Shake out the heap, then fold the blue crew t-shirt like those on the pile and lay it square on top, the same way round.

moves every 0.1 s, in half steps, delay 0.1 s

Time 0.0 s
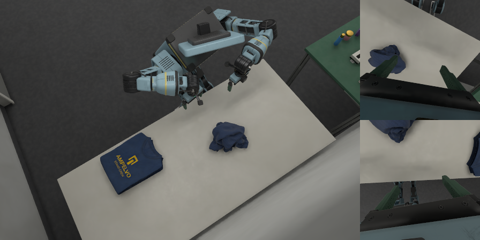C569 R498835407501600501425501434110e422776410 L565831434500600499575500566110e608790497

hold
R509504494
R524510482500502500495
R543516467500506500500
R559522455500508500496e560496469
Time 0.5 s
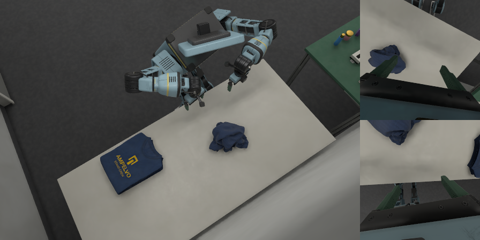C569 R503837403501600501424501436105e428774409 L565831434500600499575500566110e608790497

R568526449500508500500e567512455
R569526446500508500496e569522452
R569526446500508498500e567530453
R569526446500506498497e566538451
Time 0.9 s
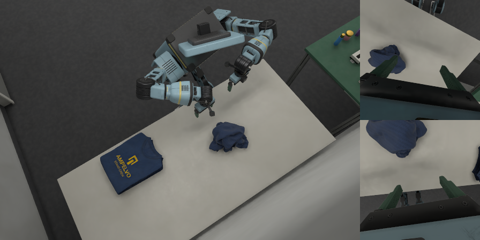C569 R518842391500600501420500441097e443778398 L565831434500600499575500566110e608790497

R569526446500508498500e566540457
R569526446498508499497e567540463
R566526451498508499500e565540470
R559522457500508498500e557542474
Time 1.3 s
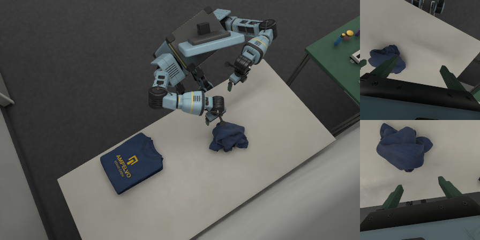C569 R532848379500600500416500445091e458787390 L565831434500600499575500566110e608790497

R547518464500506500500e547536480
R533512474e532526488
R519506485500502498500e517518492
hold
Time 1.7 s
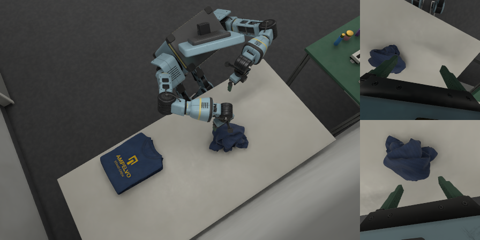C569 R540851373500600500414500448091e466793387 L565831434500600499575500566110e608791497

hold
hold
R500502500498500500497
R505514497
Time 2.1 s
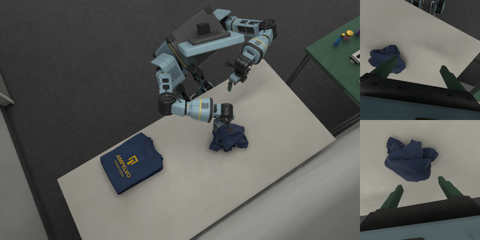C569 R540851373500600500414500449088e465793387 L565831434500600499575500566110e608790497

R509528496500500500497
R515544494e514524490
R517556492500500500497e517540484
R517562492e515542484
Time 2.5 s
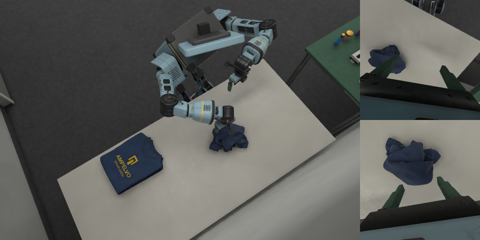C569 R543860372500600500414499448082e469799385 L565831434500600499575500566110e608791497

R513562493
R509560496
R507562496
R505564497502500500500
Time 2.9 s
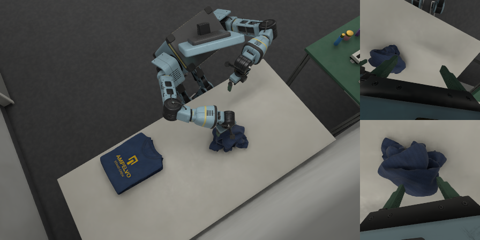C569 R545873370499600499414499449082e472805383 L565831434500600499575500566110e608790497

R503562497501500498497
R501556498
R500550498500500500500
R502538500
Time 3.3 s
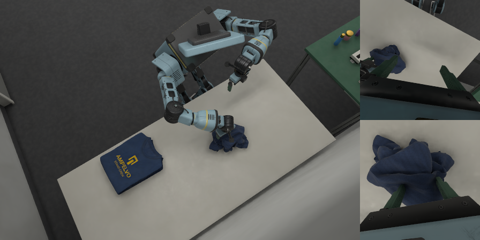C569 R545886370500600500414500448079e473810381 L565831434500600499575500566110e608790497

R502526500
R500514500
hold
hold
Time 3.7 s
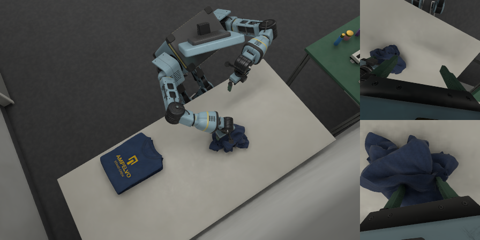C569 R546889370500600500414500448079e474812381 L565831434500600499575500566110e608790497

R500500500500500500490
R500500500500500500490
R500500500500500500490
hold
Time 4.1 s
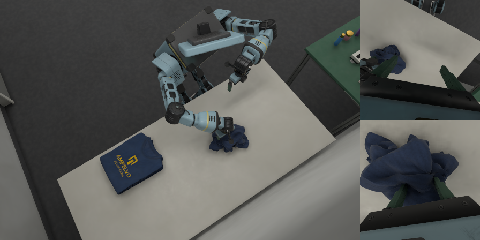C569 R546889370500600500414500448069e474812381 L565831434500600499575500566110e608790497

hold
R500502500500500500497
hold
hold
